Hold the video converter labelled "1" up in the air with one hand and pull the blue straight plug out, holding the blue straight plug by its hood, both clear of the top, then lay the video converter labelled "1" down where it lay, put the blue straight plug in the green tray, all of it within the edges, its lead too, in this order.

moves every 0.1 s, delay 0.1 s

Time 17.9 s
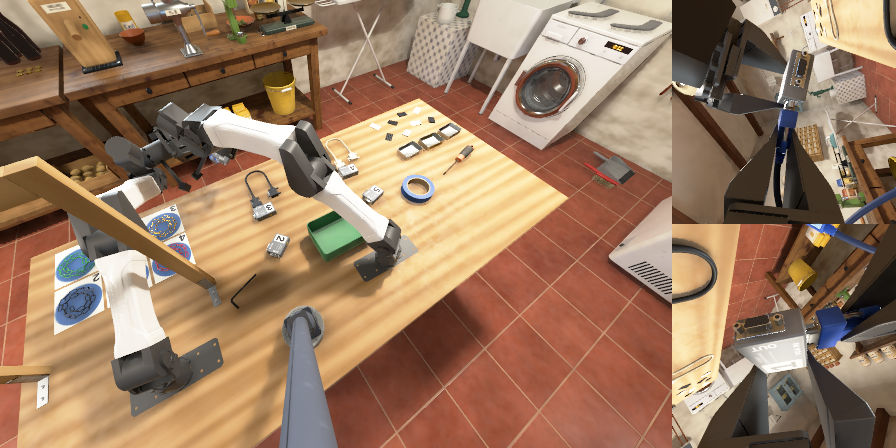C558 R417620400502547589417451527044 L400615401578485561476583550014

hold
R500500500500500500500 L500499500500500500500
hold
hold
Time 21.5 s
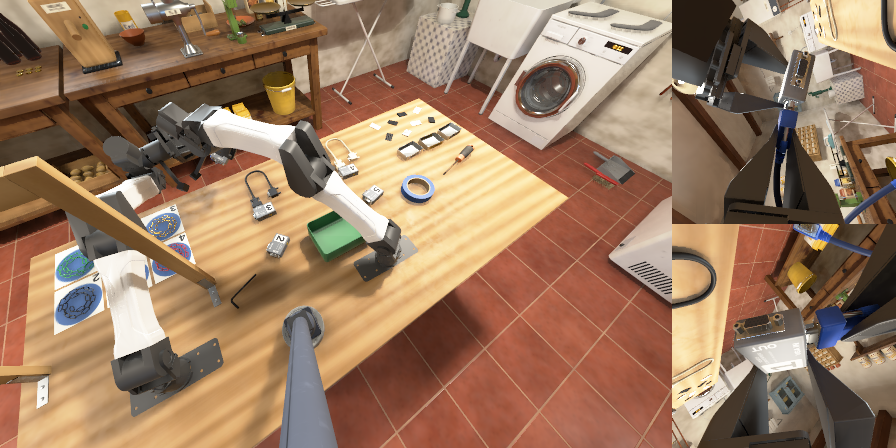C558 R415620400499547588419448527044 L400617401579487560478585548014

R515506493500503491500 L493489500505496498500
R523510484500504486500 L488481496507494496500
R533515479500504478500 L481472494510491494500
R540521475498503471500 L471464494511488492500
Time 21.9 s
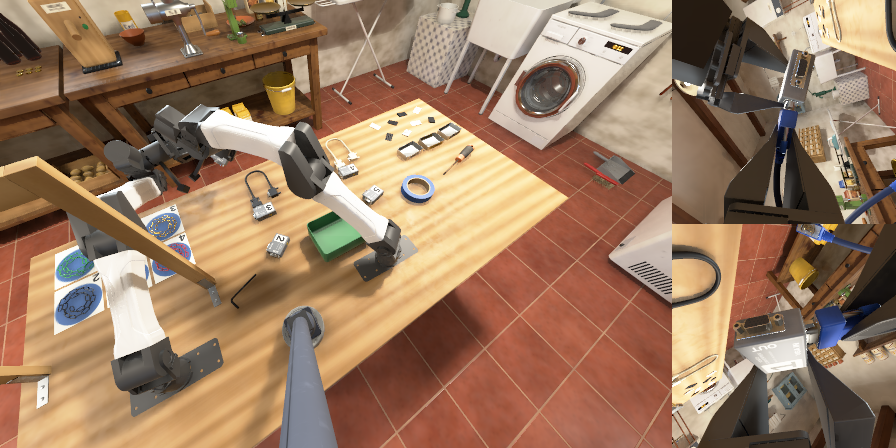C558 R416620397502546589419449529044 L401616398579483559480584551014

R545524474496501466500 L460453497513484491500
R551529473493499461500 L450445500514481490500
R554534476490497457500 L443442505514478489500
R556538478488496454500 L438441508513476489500
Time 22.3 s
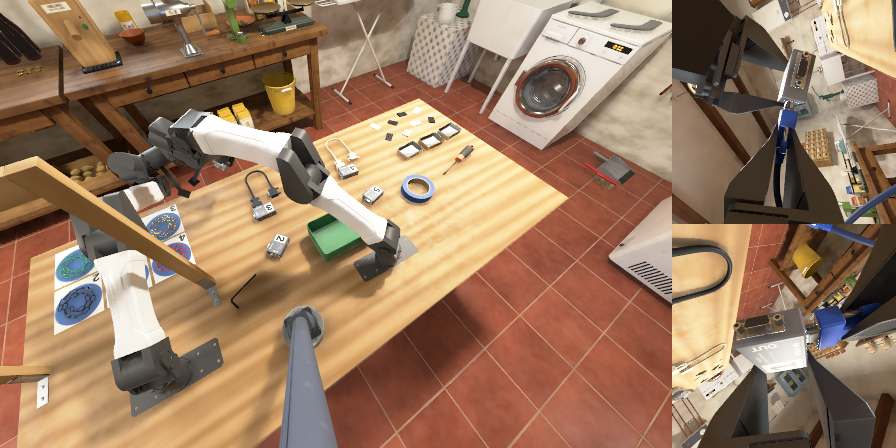C558 R419618391509542590419450532044 L402614394580478556483582555014

R556541480487495454500 L436443510
hold
R500500499500500500500 L500499500500500500500
hold
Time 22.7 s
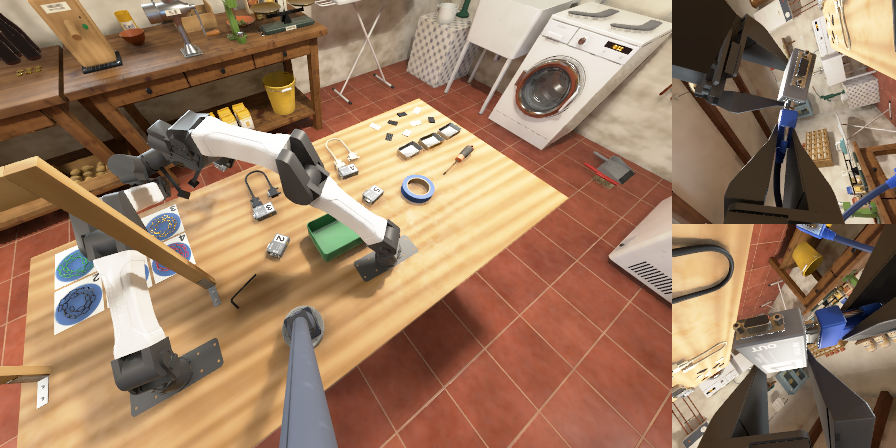C558 R420618391509542590419450532044 L402615393580478556484582555014

hold
hold
hold
hold
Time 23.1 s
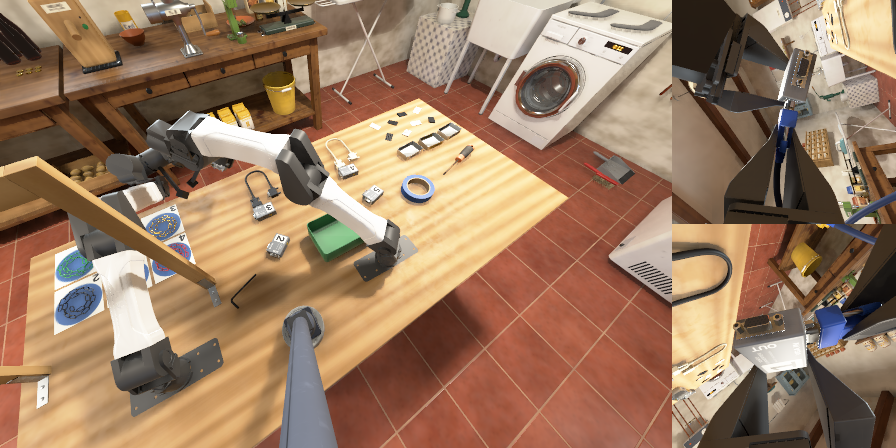C558 R418618391508542590421447532044 L402615393580479555484582555014

hold
hold
hold
hold
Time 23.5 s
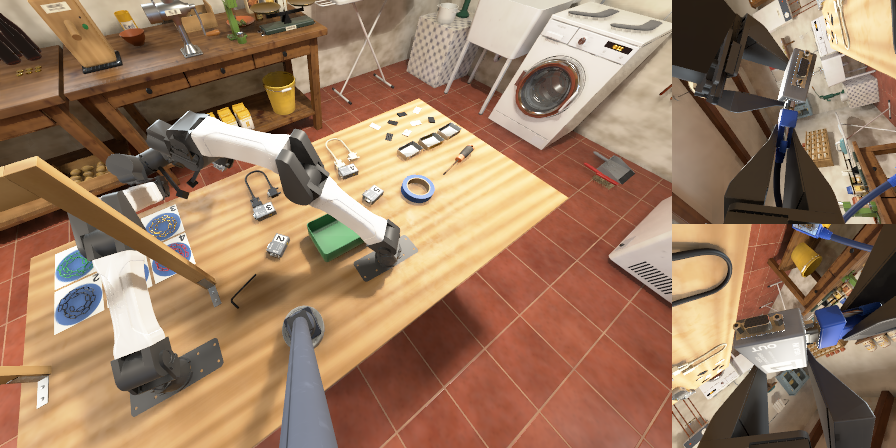C558 R418618391508542590421447532044 L402615393580479555484582555014

hold
hold
hold
hold
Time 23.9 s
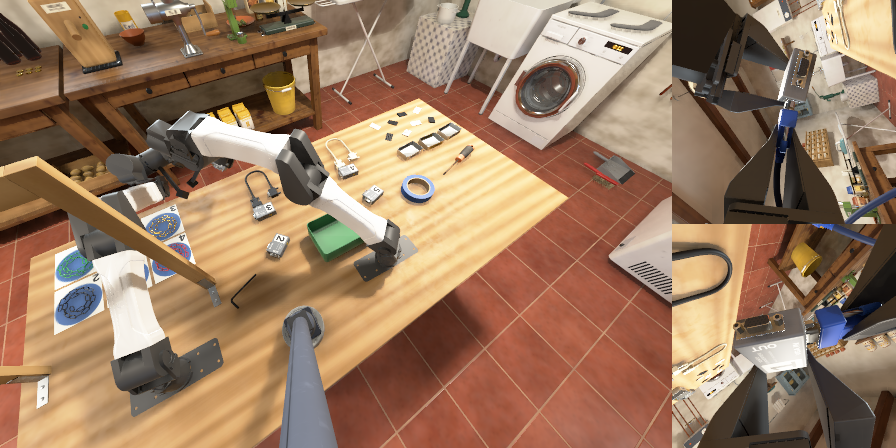C558 R418618391508542590421447532044 L402615393580479555484582555014

hold
hold
hold
hold
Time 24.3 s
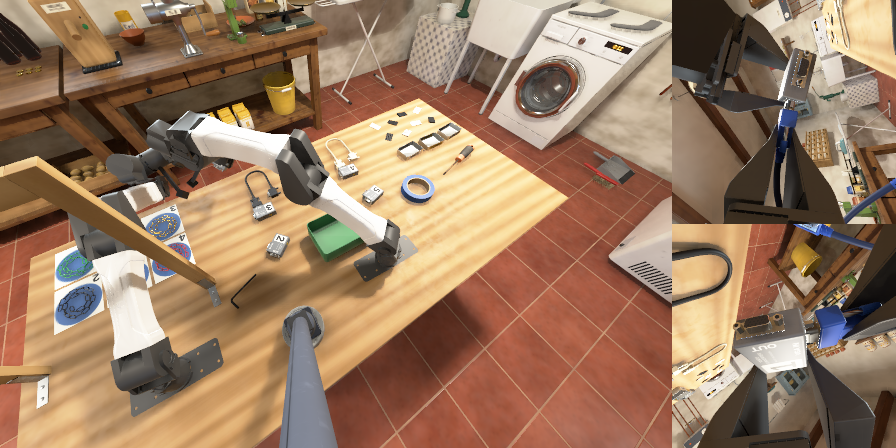C558 R418618391508542590421447532044 L402615393580479555484582555014

hold
hold
hold
hold
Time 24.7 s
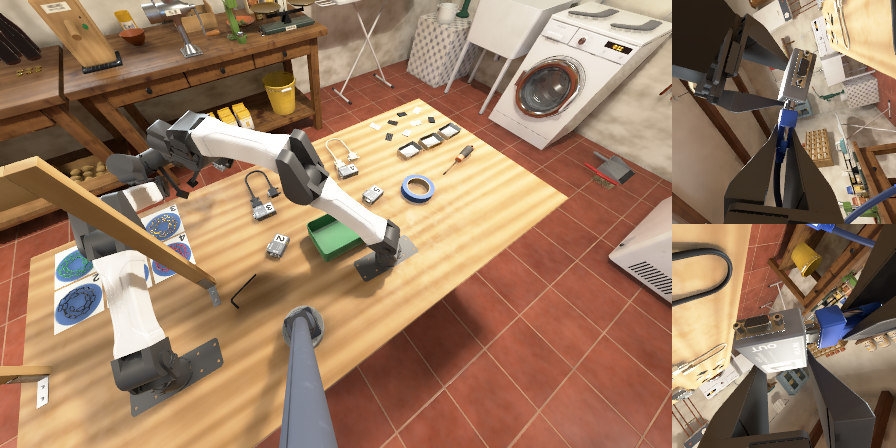C558 R418618391508542590421447532044 L402615393580479555484582555014

hold
hold
hold
hold
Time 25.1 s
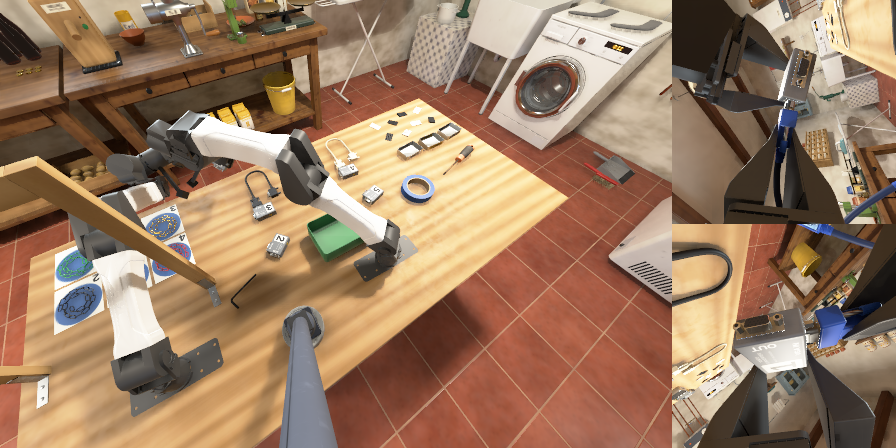C558 R418618391508542590421447532044 L402615393580479555484582555014

hold
hold
hold
hold
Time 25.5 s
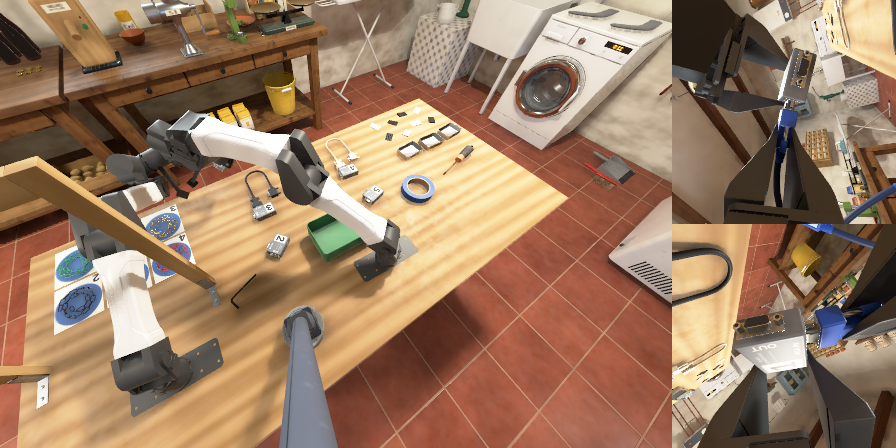C558 R418618391508542590421447532044 L402615393580479555484582555014

hold
hold
hold
hold
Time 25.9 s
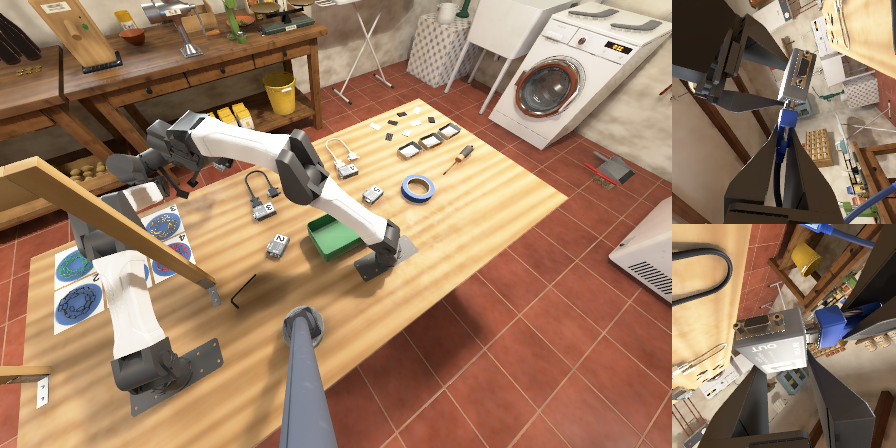C558 R418618391508542590421447532044 L402615393580479555484582555014

hold
hold
hold
hold
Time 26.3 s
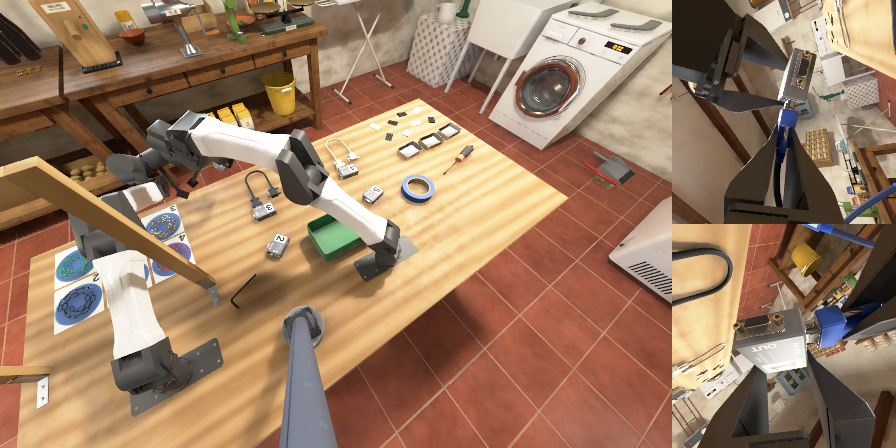C558 R418618391508542590421447532044 L402615393580479555484582555014

hold
hold
hold
hold
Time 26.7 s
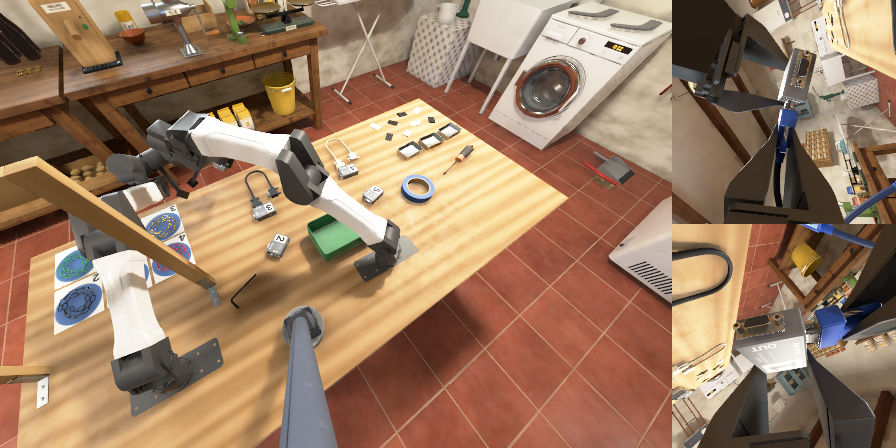C558 R418618391508542590421447532044 L402615393580479555484582555014

hold
hold
hold
hold
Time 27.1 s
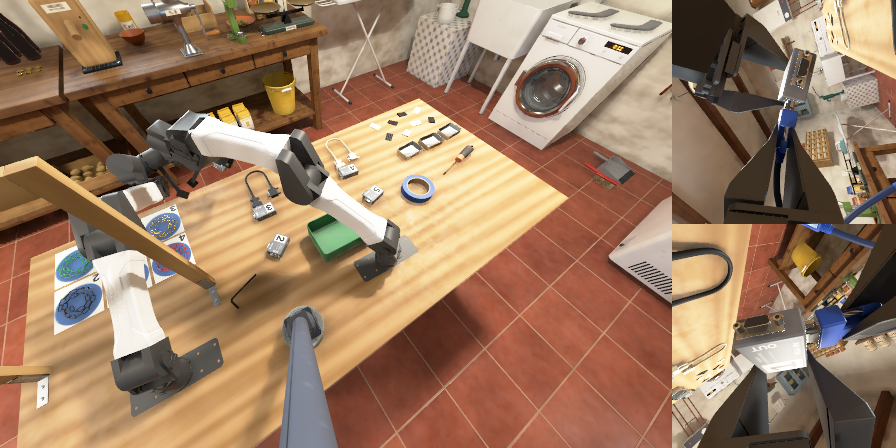C558 R418618391508542590421447532044 L402615393580479555484582555014

hold
hold
R507501504500500496500 L494489508505496501500
R510504508499501494500 L490483514508493503500
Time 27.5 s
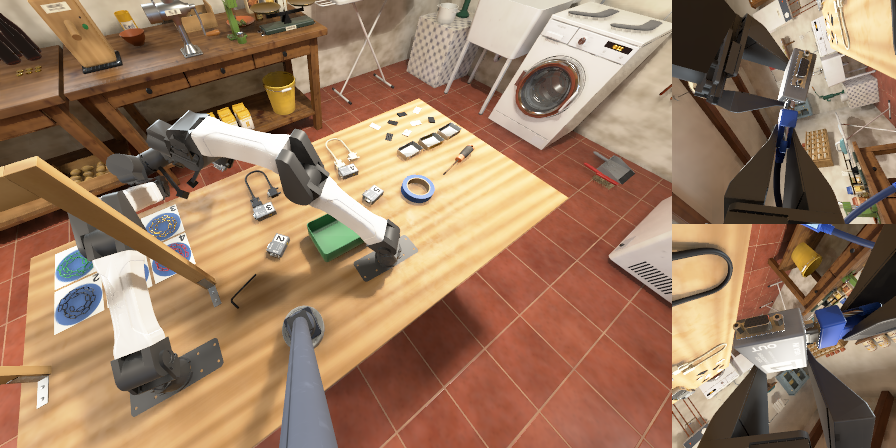C558 R419618392509541591421447532044 L402615393580479556483582555014

R515511508498501490500 L485475518511490504500
R523520506495500484500 L478469519513487503500
R529529503493499477500 L468460518514483501500
R538538499490498470500 L460451516516480499500
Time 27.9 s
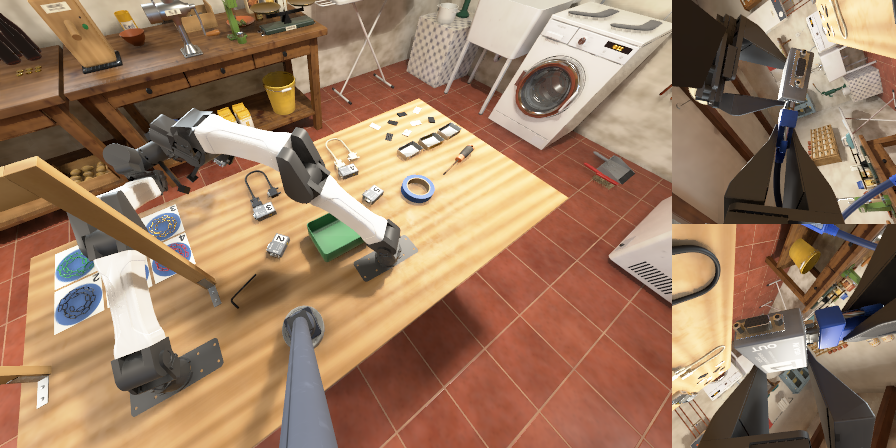C558 R418618396509541591424444533044 L401613397580481557476577560014

R545544495488498464500 L453446515517478496500
R549547492487497460500 L446439513518475494500
R552548490486497458500 L442434512520472493500
R553550489485497457500 L440434513520470493500
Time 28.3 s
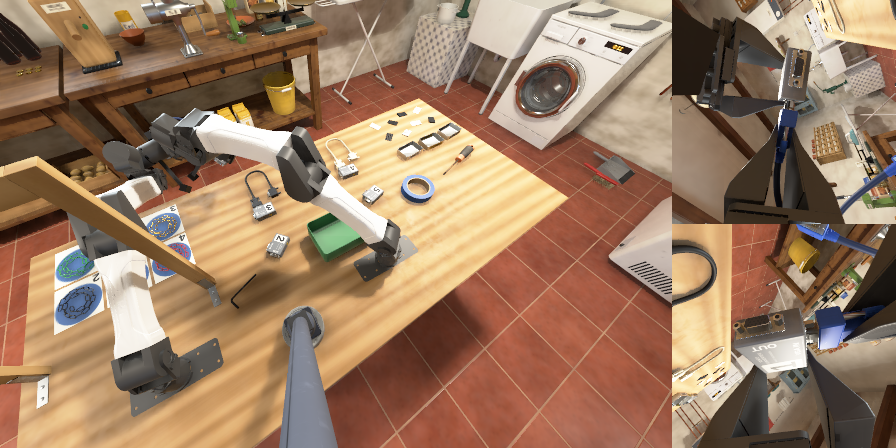C558 R419618397510540591423445533044 L401613399579481558472573562014

L443435512516475494500
L446437511512481494500
R552548488
L465451505514484497500
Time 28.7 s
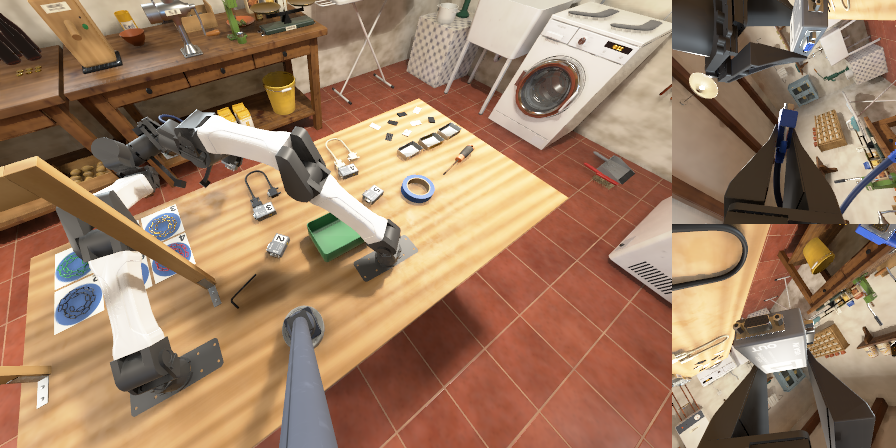C558 R426624395517543588413464534044 L393606400573477564468572562014

hold
hold
L502494503
hold
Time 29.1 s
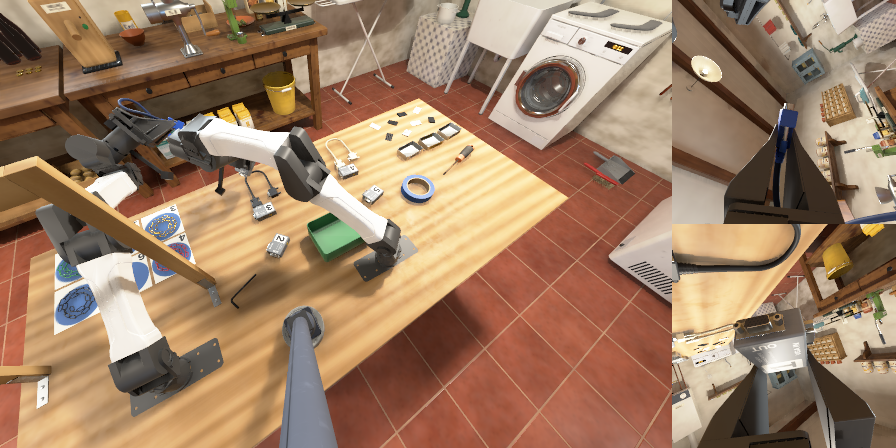C558 R432628394522545587409477535044 L386599401565470570463568564014

hold
hold
hold
hold
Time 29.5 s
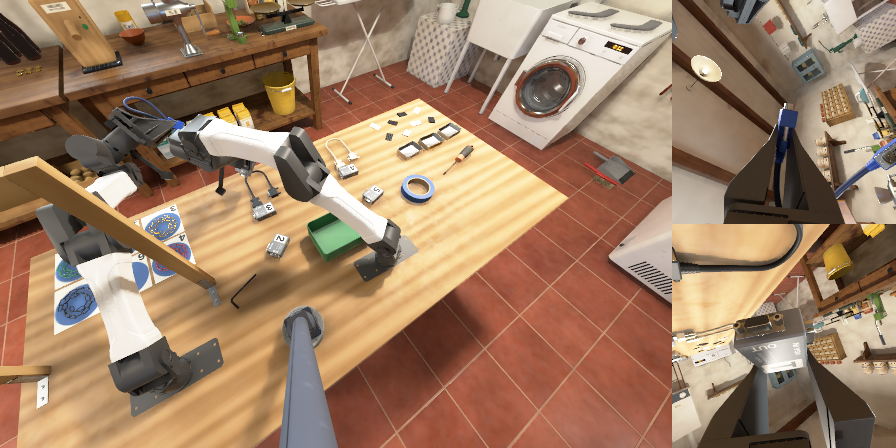C558 R432628394522545587409478535044 L386599401565470570463568564014

hold
hold
hold
hold
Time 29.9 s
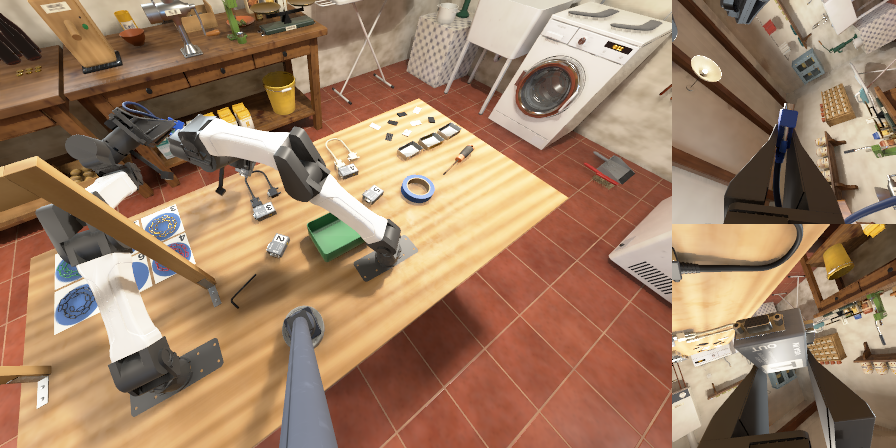C558 R432628394522545587409478535044 L386599401565470570463568564014

hold
hold
hold
hold
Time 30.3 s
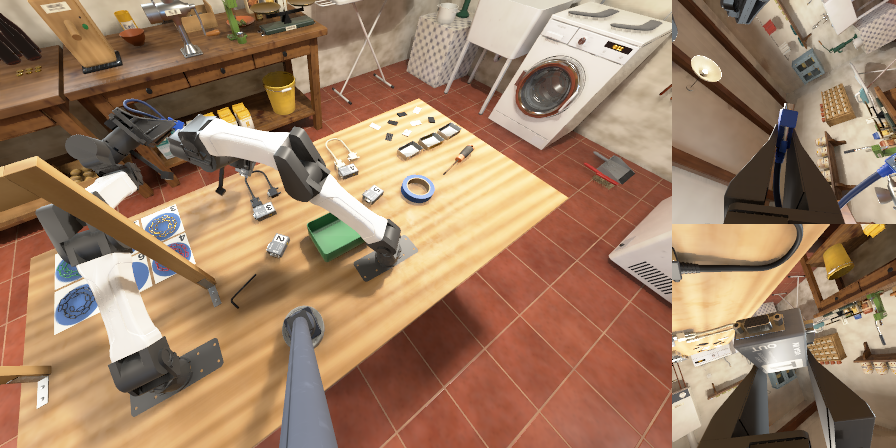C558 R432628394522545587409478535044 L386599401565470570463568564014

hold
hold
hold
hold
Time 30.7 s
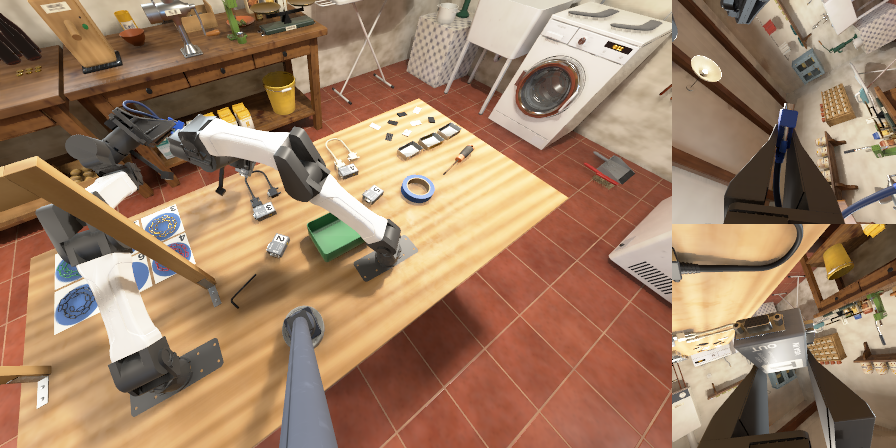C558 R432628394522545587409478535044 L386599401565470570463568564014

hold
hold
hold
hold
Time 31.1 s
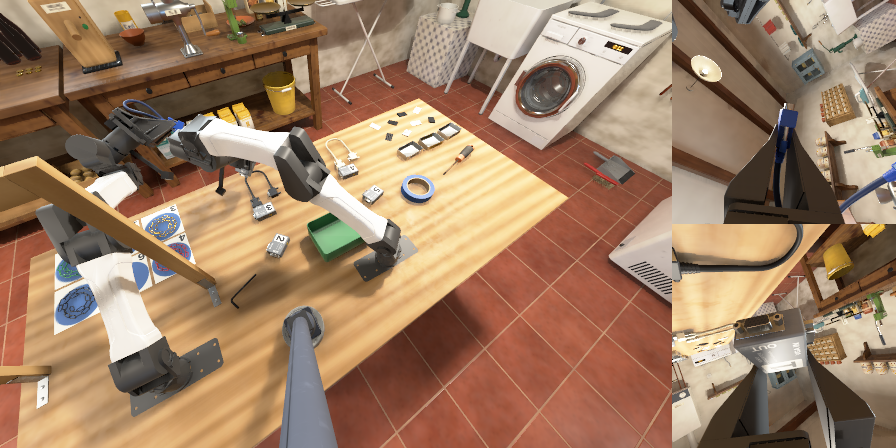C558 R432628394522545587409478535044 L386599401565470570463568564014

hold
hold
hold
hold
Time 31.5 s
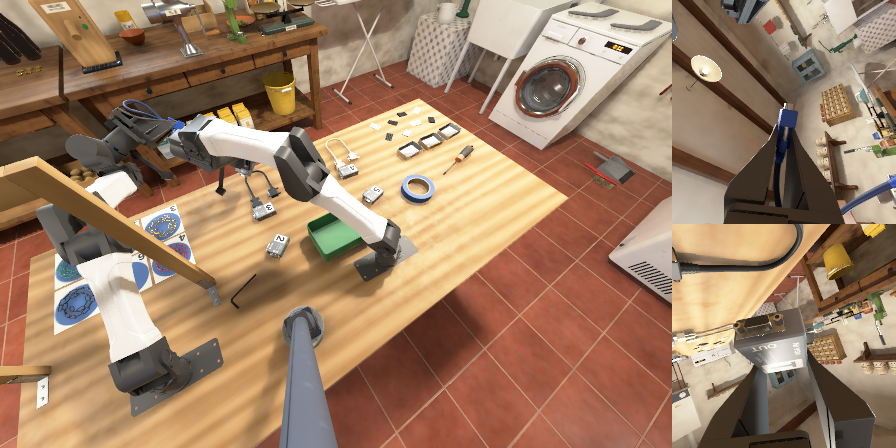C558 R432628394522545587409478535044 L386599401565470570463568564014

hold
hold
hold
hold
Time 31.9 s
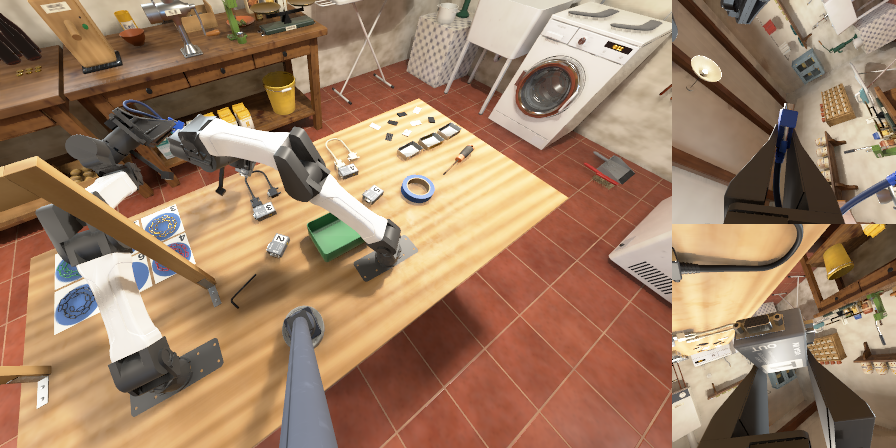C558 R432628394522545587409478535044 L386599401565470570463568564014

hold
hold
hold
hold
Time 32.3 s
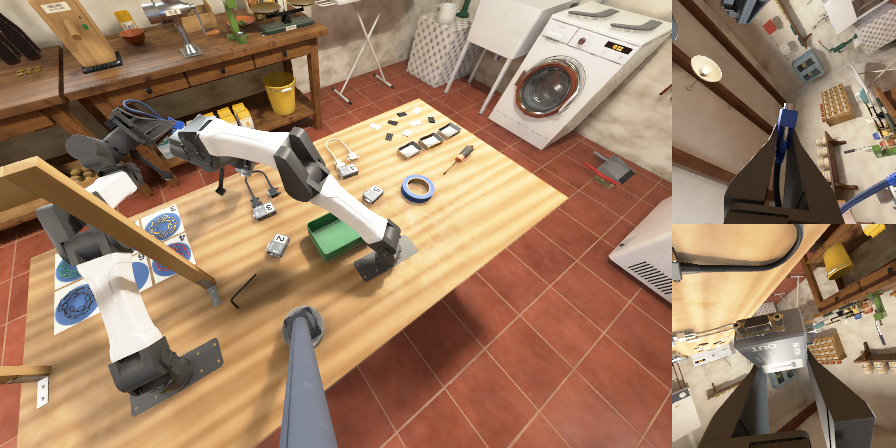C558 R432628394522545587409478535044 L386599401565470570463568564014

hold
R509515499496500497500
R518518498493501497500
R533519496489503499500 L502497500
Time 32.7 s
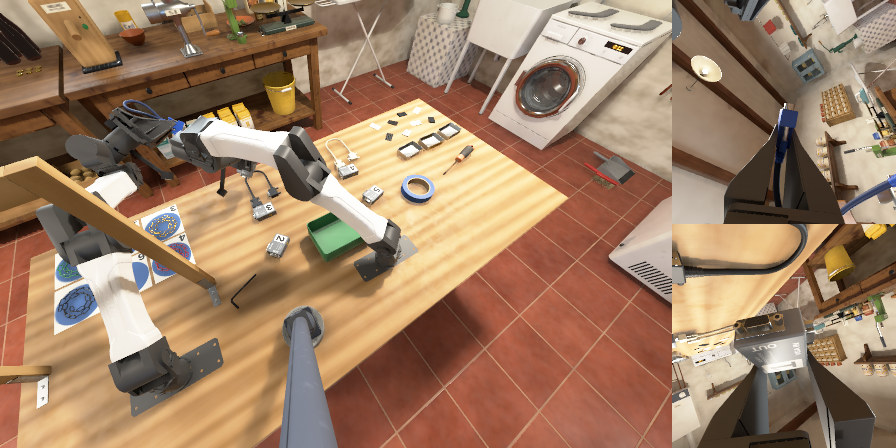C558 R433631394523546586409480536044 L386599401565470570463568564014

R544512495487504503500 L502501497502499502500
R551506495486505506500 L500510493502498504500
R554506495485505506500 L500514489502498507500
R555510494484505505500 L500515484502498509500
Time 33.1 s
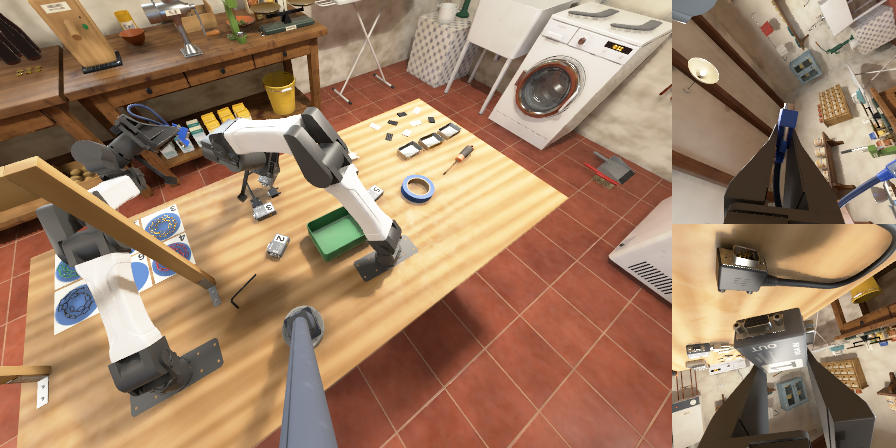C558 R451640392528562574411488544044 L386604400565472571461567563014

R556515493483505504500 L496512482503498510500
R555518493483505504500 L494511480504498510500
R553518494484504505500 L493510480504498511500
R545520497487503505500 L495510480504498511500
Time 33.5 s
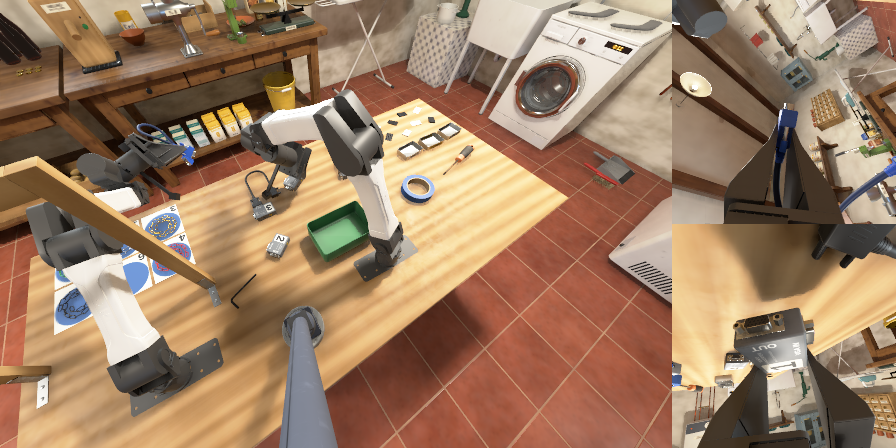C558 R472647390530578556415495552044 L386615393567480572453563561014

R536523501491503504500 L496509481504498510500
R525528505494502502500 L497507485503499508500
R517530507496501500500 L497502490503499506500
R510523507 L497495495
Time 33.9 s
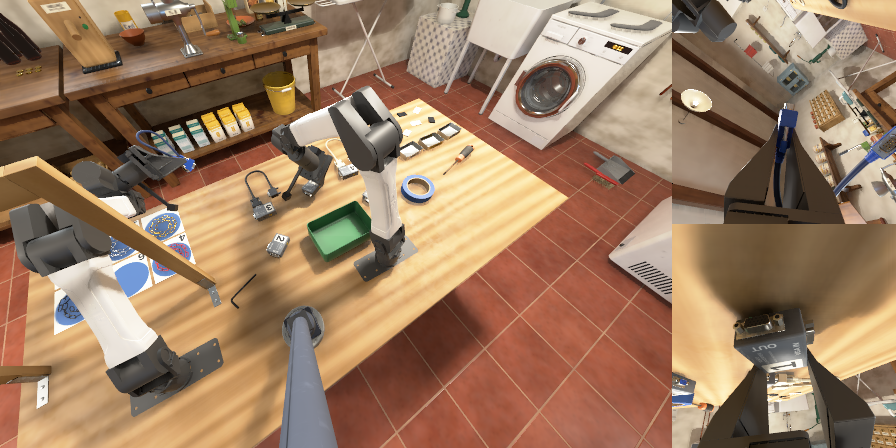C558 R485657391529585545417499555044 L385622387568486572446558561014

R501500500500500500510 L500500500500500500500
hold
hold
hold
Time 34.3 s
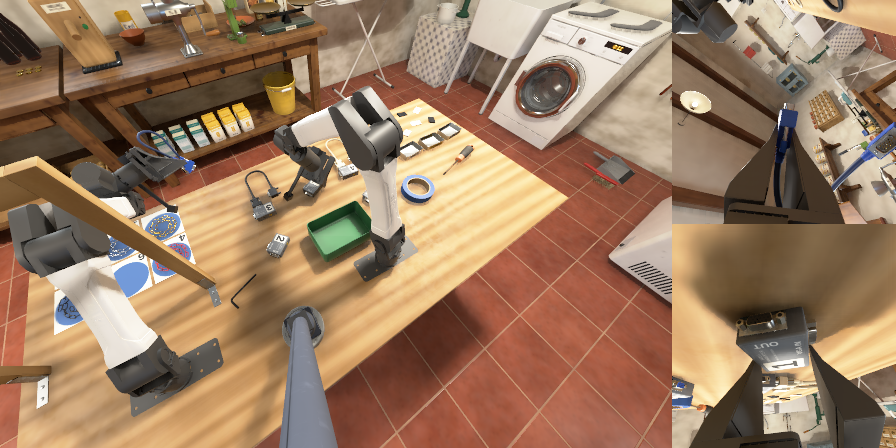C558 R485657391529585545417499555054 L385623387567487573446558561014

hold
R500501500500500500490
L499497501
hold
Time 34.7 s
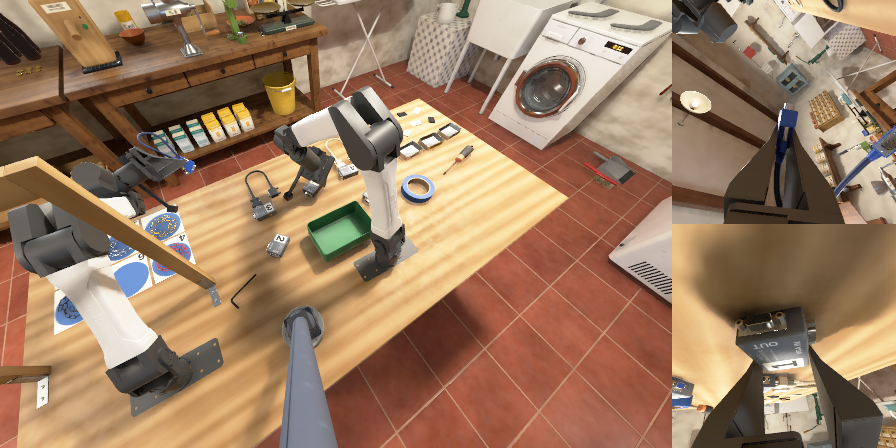C558 R485657391529585545417499555045 L385623387567487573446558561014

R500500500500500500497
hold
R501501500
R501501500500500500496
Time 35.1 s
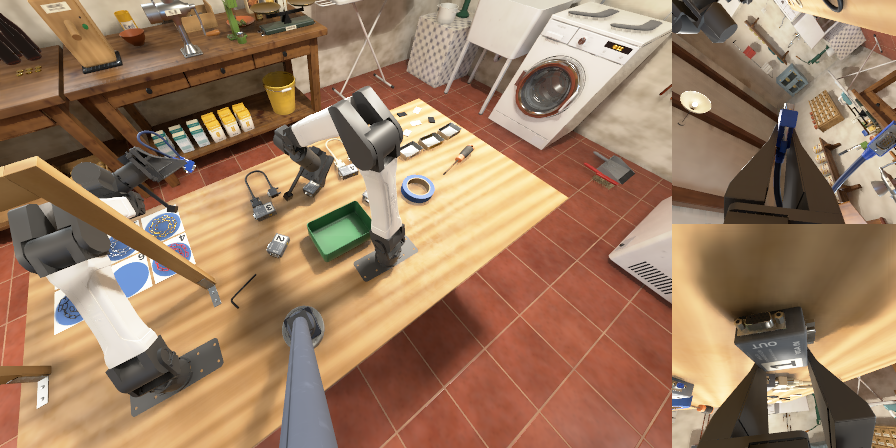C558 R485657391529585545417499555045 L385623387567487573446558561014

R500501499500500500509
hold
hold
hold
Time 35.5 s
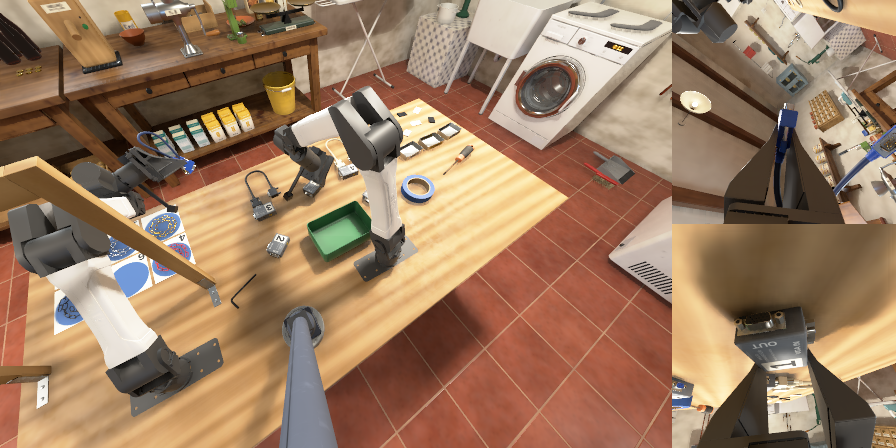C558 R485657391529585545417499555045 L385623387567487573446558561014

hold
hold
hold
hold
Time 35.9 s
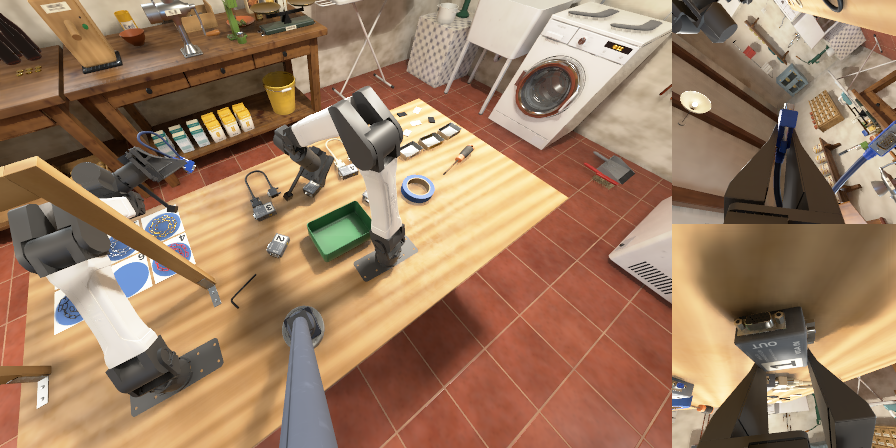C558 R485657391529585545417499555045 L385623387567487573446558561014

hold
hold
hold
hold
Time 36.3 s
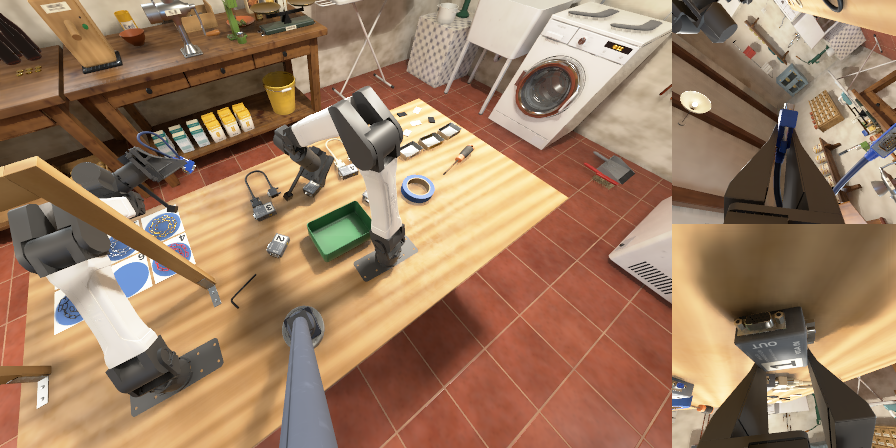C558 R485657391529585545417499555045 L385623387567487573446558561014

hold
hold
hold
hold
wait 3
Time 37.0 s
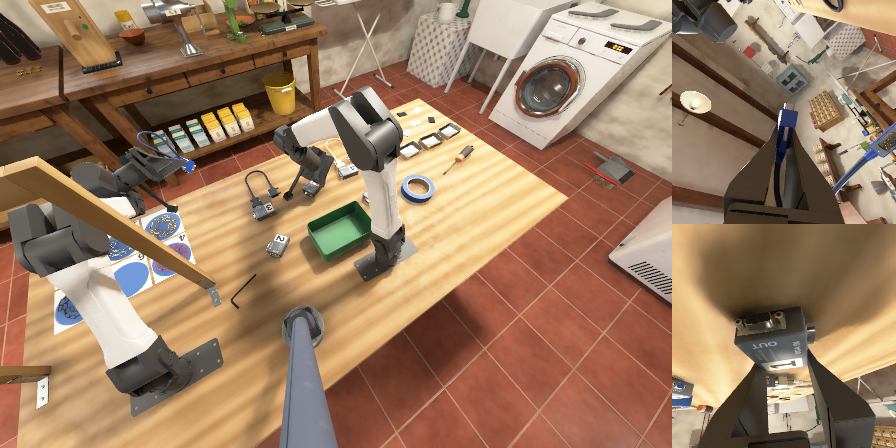C558 R485657391529585545417499555045 L385623387567487573446558561014

hold
R499495497500500500521
R496489493
R489479489501498500500
R480470489503494500500
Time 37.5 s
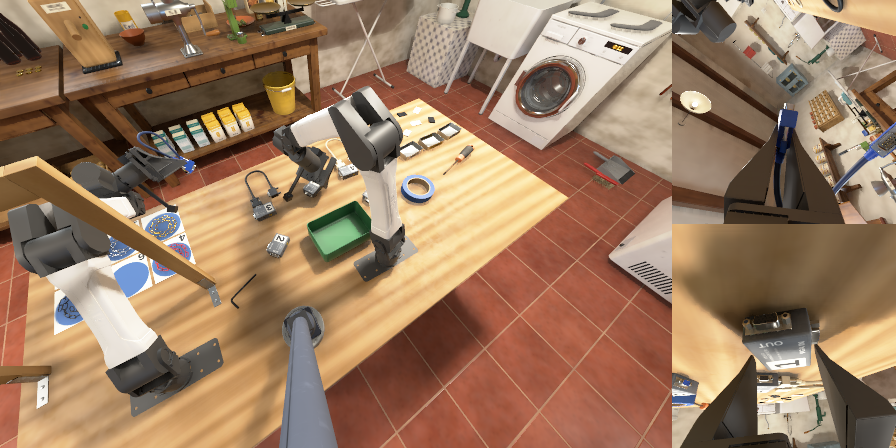C558 R485656389530585544417501555066 L385623387567487573446558561014

R472469491505489500500 L500497500
R468474493507486499500 L501497498
R466478494507483497500 L501497495
R465480494508481496500 L503496493
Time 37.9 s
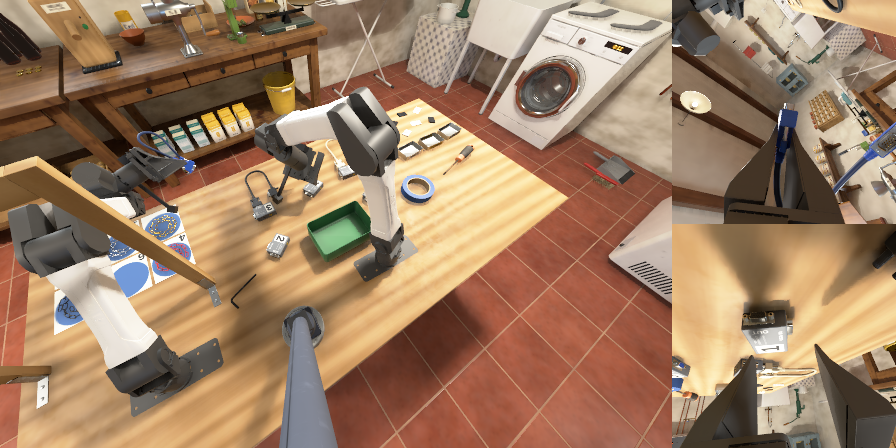C558 R475647385524582552409500542066 L385624387567487573446558561014

R465484495507481496500 L505492492
R466489494507480495486 L504487491
R465490495507480494500 L503485493
R464489494507480495500 L503486495
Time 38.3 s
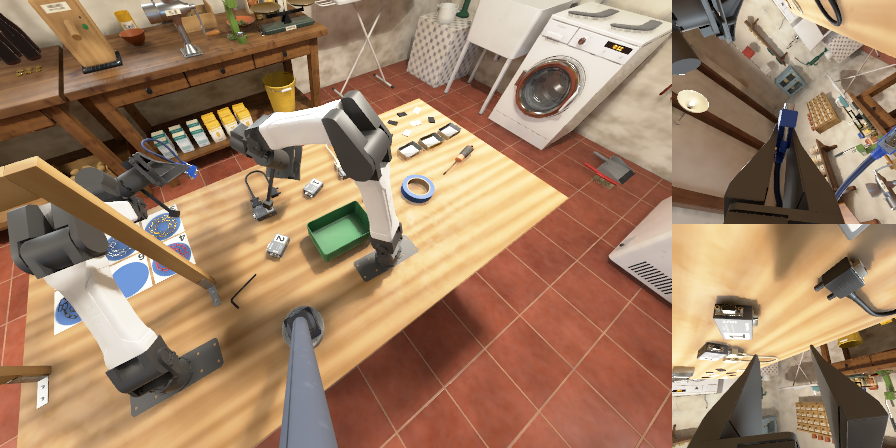C558 R460641382511575565401503514052 L387625384568488573447560560014

R463488494507480495500
R464487494507481496500 L502489498
R463488494508481496500
R462488494508480496500
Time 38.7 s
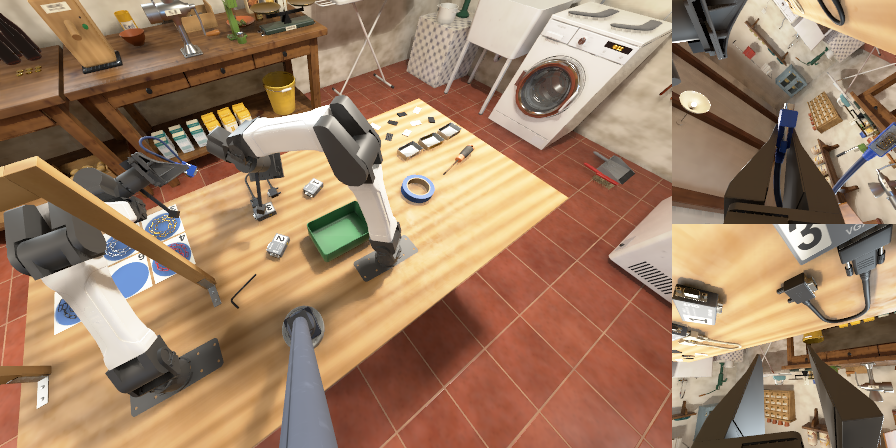C558 R449636379499570572401507492052 L387625383567488573446560560014

R463489493507480495500
R463488493507480495500
R462488492507481496500
R463488492507481496500
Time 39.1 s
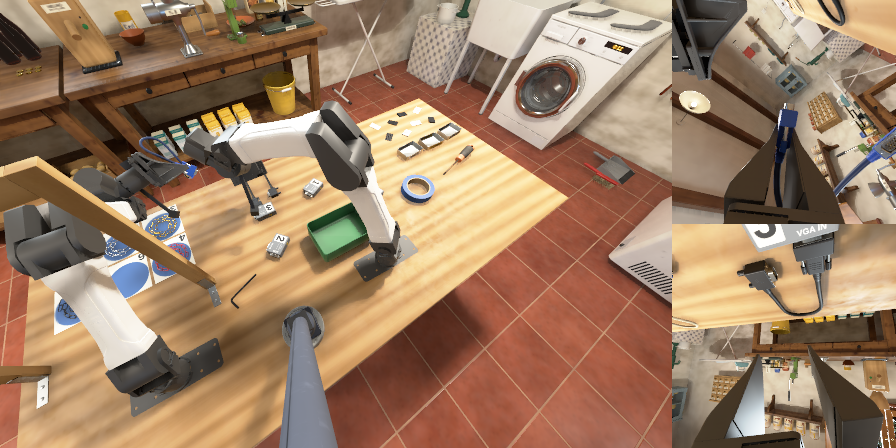C558 R434631376481563575408516464052 L387625383567488573446560560014

R462488492507480496500
R462489491507480496500
R461489490507480496500
R461489489506480496500
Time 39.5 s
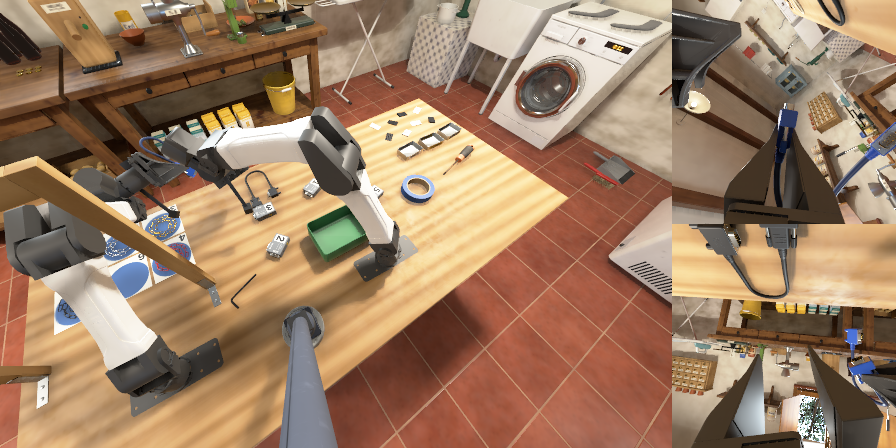C558 R422627373467558575419524446052 L387625383567488573446560560014

R462489489506480496500
R462490489506480496500
R463490489506480496500
R464491490505481496500
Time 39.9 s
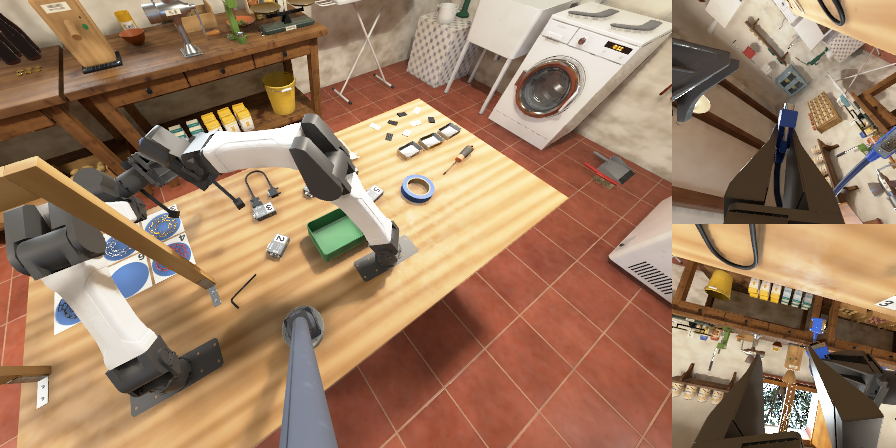C558 R409622369452554569437533430052 L387625383567488573446560560014

R471493492504485497500
R479497493503489498500
R488500495
hold
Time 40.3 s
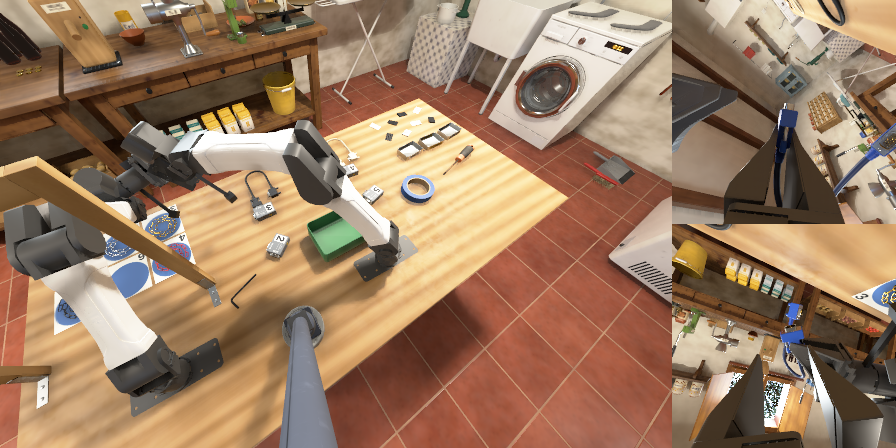C558 R400618367442552563451539422052 L387625383567488573446560560014

hold
hold
hold
hold
R497504497500498499500
